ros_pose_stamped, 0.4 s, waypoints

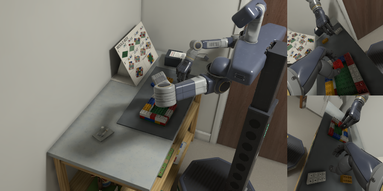R 399 -103 88, 0 0 -100, 11 99 0, 38, tips 15 20 125, 24 74 126, 6 74 125, -10 40 66, -21 39 59. L 388 140 104, -1 0 -100, -26 97 1, 26, tips 15 -26 124, 23 -67 125, 7 -67 126, -10 -42 56, -22 -42 51. Base. Camera -300 1441 1269, 43 -66 -62, -83 -56 3
right_pose: {position: {x: 0.3988, y: -0.1029, z: 0.0883}, orientation: {x: 0.055, y: 0.998, z: 0.000, w: 0.002}}
right_gripper: {position: 0.0384}
right_thumb: {thumb_x: 0.0152, thumb_y: 0.0203, thumb_z: 0.1246}
right_index: {index_x: 0.0237, index_y: 0.0737, index_z: 0.1256}
right_middle: {middle_x: 0.0060, middle_y: 0.0737, middle_z: 0.1251}
right_ring: {ring_x: -0.0097, ring_y: 0.0403, ring_z: 0.0658}
right_little: {little_x: -0.0212, little_y: 0.0390, little_z: 0.0593}
left_pose: {position: {x: 0.3876, y: 0.1402, z: 0.1041}, orientation: {x: 0.129, y: -0.992, z: -0.003, w: 0.005}}
left_gripper: {position: 0.0264}
left_thumb: {thumb_x: 0.0153, thumb_y: -0.0260, thumb_z: 0.1245}
left_index: {index_x: 0.0234, index_y: -0.0675, index_z: 0.1253}
left_middle: {middle_x: 0.0068, middle_y: -0.0673, middle_z: 0.1258}
left_ring: {ring_x: -0.0100, ring_y: -0.0416, ring_z: 0.0565}
left_little: {little_x: -0.0218, little_y: -0.0417, little_z: 0.0512}
base: {forward: 0.0000, left: 0.0000, turn_left: 0.000}

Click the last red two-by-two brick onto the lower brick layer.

right_pose: {position: {x: 0.3850, y: -0.1494, z: 0.0802}, orientation: {x: -0.088, y: 0.996, z: 0.001, w: 0.002}}
right_gripper: {position: 0.0385}
right_thumb: {thumb_x: 0.0152, thumb_y: 0.0199, thumb_z: 0.1247}
right_index: {index_x: 0.0237, index_y: 0.0732, index_z: 0.1253}
right_middle: {middle_x: 0.0060, middle_y: 0.0735, middle_z: 0.1251}
right_ring: {ring_x: -0.0097, ring_y: 0.0403, ring_z: 0.0653}
right_little: {little_x: -0.0211, little_y: 0.0390, little_z: 0.0590}
left_pose: {position: {x: 0.4268, y: 0.1018, z: 0.0871}, orientation: {x: 0.091, y: -0.996, z: -0.004, w: 0.004}}
left_gripper: {position: 0.0112}
left_thumb: {thumb_x: 0.0172, thumb_y: -0.0491, thumb_z: 0.1174}
left_index: {index_x: 0.0224, index_y: -0.0560, index_z: 0.1223}
left_middle: {middle_x: 0.0059, middle_y: -0.0548, middle_z: 0.1208}
left_ring: {ring_x: -0.0107, ring_y: -0.0434, ring_z: 0.0556}
left_little: {little_x: -0.0215, little_y: -0.0414, little_z: 0.0513}
base: {forward: -0.0001, left: 0.0000, turn_left: 0.000}
